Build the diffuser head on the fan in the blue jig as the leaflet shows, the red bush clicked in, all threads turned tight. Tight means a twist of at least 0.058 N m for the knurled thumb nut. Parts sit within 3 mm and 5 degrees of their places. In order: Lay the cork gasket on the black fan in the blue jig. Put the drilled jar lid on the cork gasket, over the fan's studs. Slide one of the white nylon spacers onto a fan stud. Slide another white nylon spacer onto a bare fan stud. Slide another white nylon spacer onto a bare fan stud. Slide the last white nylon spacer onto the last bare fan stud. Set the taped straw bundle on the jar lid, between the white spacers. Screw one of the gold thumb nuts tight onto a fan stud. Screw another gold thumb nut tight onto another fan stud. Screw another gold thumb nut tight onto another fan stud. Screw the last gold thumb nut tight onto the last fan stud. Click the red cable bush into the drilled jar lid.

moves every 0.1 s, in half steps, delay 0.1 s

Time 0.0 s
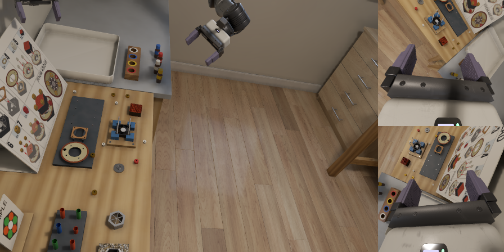C545 R413642475542560432417496444094e400625587 L541641472438562452429480567094e566629574

hold
R503502523500502503500
R510508556500506506500
R517512593502508507500
R520514610503510508500
R519514614503510511500
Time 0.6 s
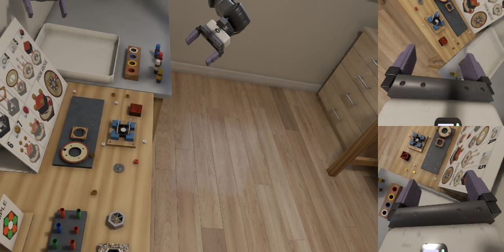C545 R416644491536563431415492448094e407621604 L541641472438562452429480567094e566629574

R522516617502510510500
R522514617502510510500e558428616
R522514617502510510500e558416610
R519512611502510510500e555412599
R518512606502510510500e550408586
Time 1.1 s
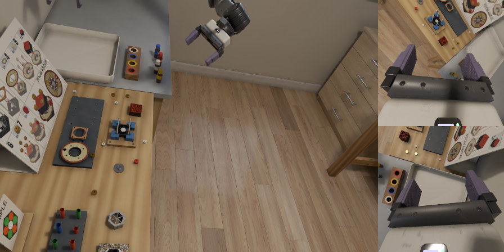C545 R421647521523567429411485456094e422602633 L541641472438562452429480567094e566629574

R515510589500508508500e539420567
R512508566500506506500e527438545
R507506539e515464522
R503502517501502501500e505484510
Re500498500
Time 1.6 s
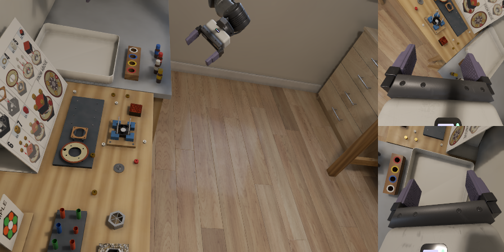C545 R423649536517568429410481460094e428588644 L541641472438562452429480567094e566629574

hold
hold
B503500496
B510500486
B519500471
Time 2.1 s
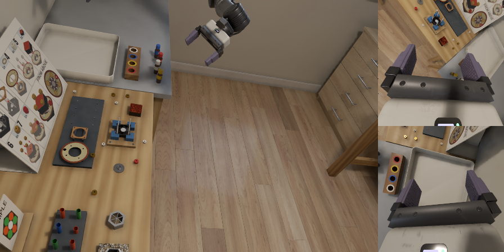C545 R422649536516568429410481462094e429588643 L539641471437562453430480568094e566629572

B530500457
B539501444
B546504434
B551506426
B554508423
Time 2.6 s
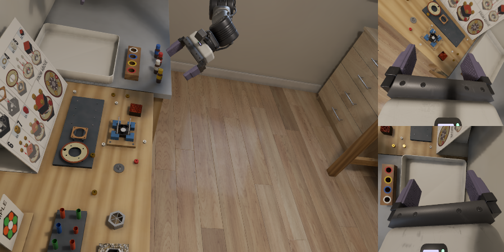C545 R417649529501568427404481481094e445588633 L518641441429562467445480581094e564629535

B554512421
B551515424
B547516428
B541516436
B533515446
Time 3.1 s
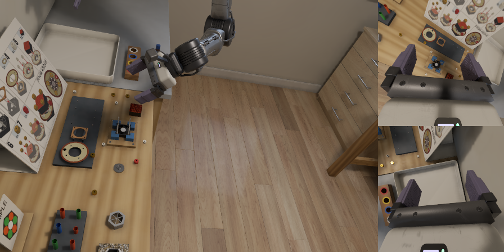C545 R413649521482568429402481507094e468588614 L488641410423562487468480593094e558629489

B524513459
B516509473
B507504487
hold
hold
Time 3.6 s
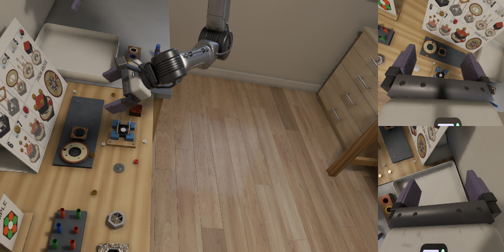C545 R413649519475568431403481515094e476588607 L478641402422562494476480595094e554629475

hold
hold
hold
hold
hold
R500506500e500506500 L500506500e500506500
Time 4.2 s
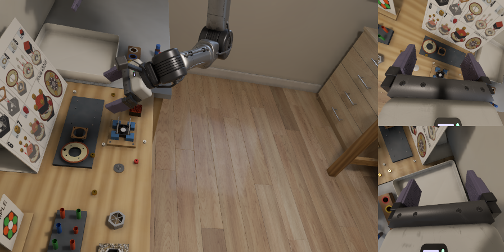C545 R413649519476568431403481515094e476588608 L479641402422562493476480595094e555629475

R500518500e500518500 L500518500e500518500
R500532500e500532500 L500532500e500532500
R500544500e500542500 L500544500e500542500
R500554500e497548500 L500554500e500546503
R500554500e497548500 L500554500e500546503
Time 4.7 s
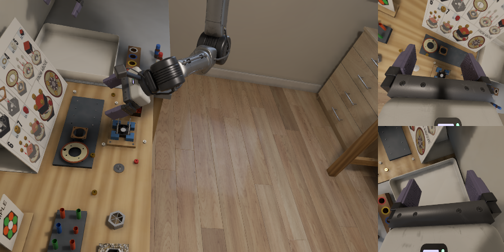C545 R413658519476568431403481515094e476596607 L479650402422562493476480595094e554637475

R500546500e500546500 L500548500e499544501
R500542500e500544500 L500542500e500544500
R500542500e500544500 L500542500e500544500
R500544500e500544500 L500544500e500544500
R500546500e500544500 L500546500e500544500
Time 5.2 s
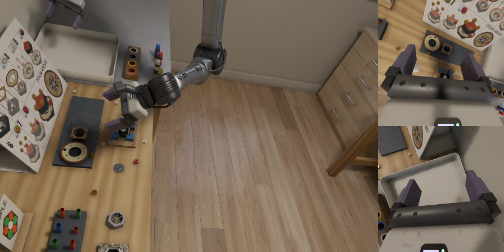C545 R413670519476568431403481515094e475608607 L479662402422562493476480595094e554648475

R500544500e500544500 L500544500e500544500
R500542500e500544500 L500542500e500544500
R500542500e500542500 L500542500e500544500
R500542500e501544499 L500542500e500544500
R500538500e503542500 L500538500e501544499
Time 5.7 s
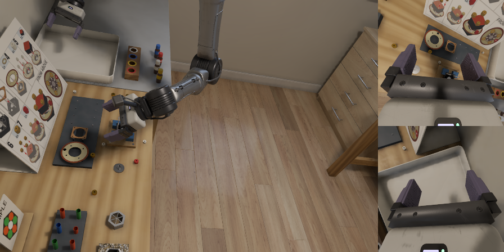C545 R413681519476568431403481515094e475619607 L479673402422562493476480595094e554660475

R500528500e504538501 L500528500e501542496
R500516500 L500516500
L500504500
hold
hold
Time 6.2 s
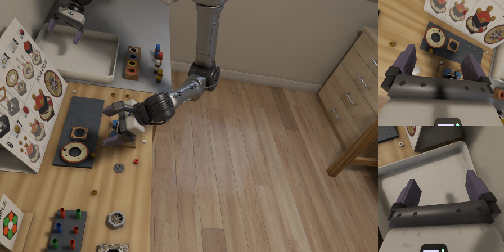C545 R413685519476568431403480515094e476624607 L479677402422562493476480595094e555665475

hold
L482518513496504496494
L461534527493508493486
L443548540490512490500
L437552543488512489477
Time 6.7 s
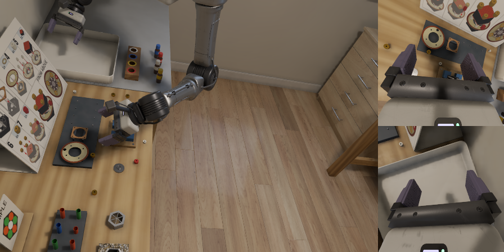C545 R413685519476568431403480515094e476624607 L472683407424565494480485597085e551666477

R500500500 L438556546487514488500
L439554544487512488489
L443550540488512489500
L450544535490510490497
L461534527493508493500
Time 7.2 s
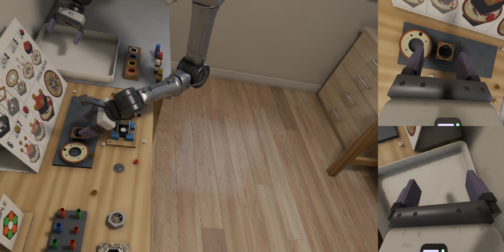C545 R413685519475568431403480515094e476624607 L457696417431572495490497599062e543667481

L472524521494506494500
L486512509
hold
L500500500
L501500501
L501500501500500500497
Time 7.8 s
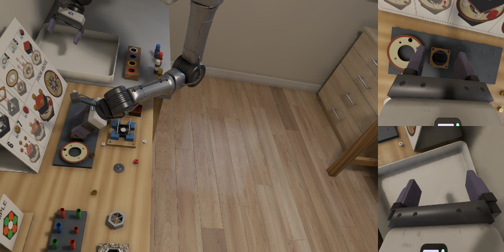C545 R413685519476568431403481515094e476624608 L453699420432573495493500600062e540667482

hold
hold
L500500500500500500497
L497504500
L490518502
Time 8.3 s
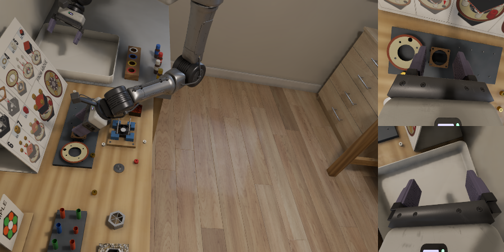C545 R413685519476568431403481515094e476624608 L453699420432573495493500600056e540667482

L483532503501502499500
L486536503
L492530500
L500518500
L500506500
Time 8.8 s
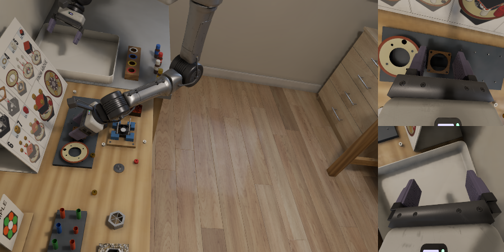C545 R413685519476568431403481515094e476624608 L450706420433574496494500600056e538668481

hold
L500500500500500500497
hold
hold
hold
L500500500500500500497
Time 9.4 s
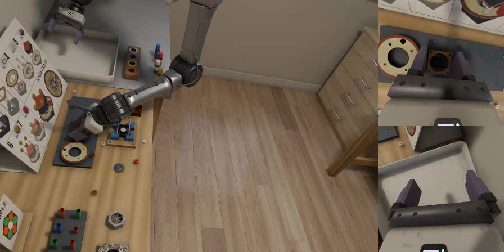C545 R413685519476568431403481515094e476624608 L450707420433574496493500600053e538668481

hold
L500500500500500500497
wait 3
L504470501e510500498
L511440503e517500500
L534426508e534498508
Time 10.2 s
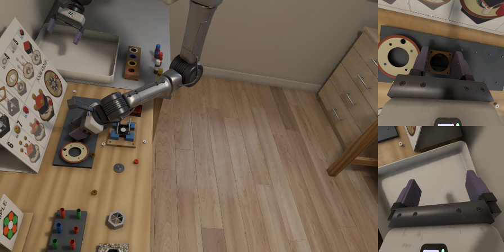C545 R413685519476568431403480515094e476624608 L451703421433574496493500600048e539668481

L557436515
L583462523
L598486527
L600500528500498500500
L590504524
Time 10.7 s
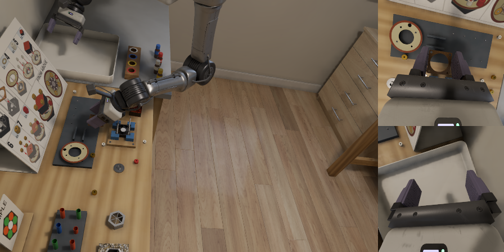C545 R413685519476568431403481515094e476624608 L469692426433574496493500600048e557665489

L567506519
L548504513
L526502508
hold
hold
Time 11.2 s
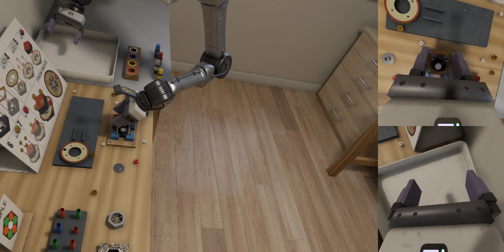C545 R414685519476568431403481515094e476624608 L483693430433574495492500600048e566662495

L499502499
L503502500
L513504504500502500500
L524506506
L520510505
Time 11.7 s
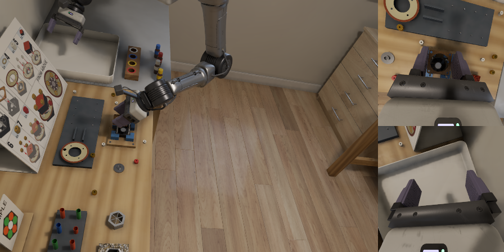C545 R413685519476568431403480515094e476624608 L484693430433574496493500600048e568661495

L509512503
L499516501
L499520501
L501526501
L500530500
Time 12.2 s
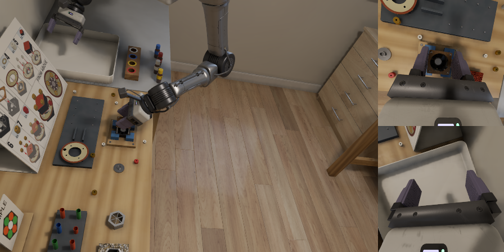C545 R413685519476568431403481515094e476624608 L486697431433574496493500600048e569661496

L500532500
L500530500
L500524500
L500516500
L500508500e504500493
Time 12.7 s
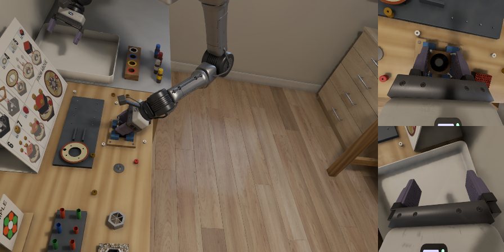C545 R413685519476568431403481515094e476624608 L486704431433574496493500600048e568661496

hold
hold
hold
L500500500500500500507
hold
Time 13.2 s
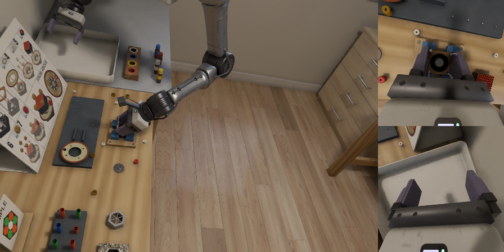C545 R413685519476568431403481515094e476624608 L486705431433574496493500600048e569661496

hold
hold
L500496500
L500470500
L499442499501500499503
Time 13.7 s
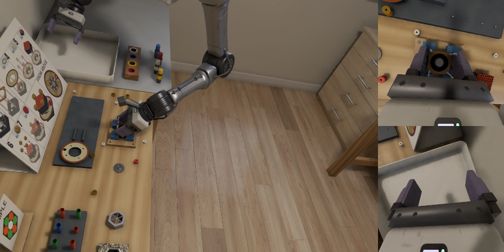C545 R413685519476568431403481515094e476624608 L486703431433574496493500600055e569661496

L491424492
L478426479500502497510
L455452457498502496500
L435480435500502494511
L423500427501502493500
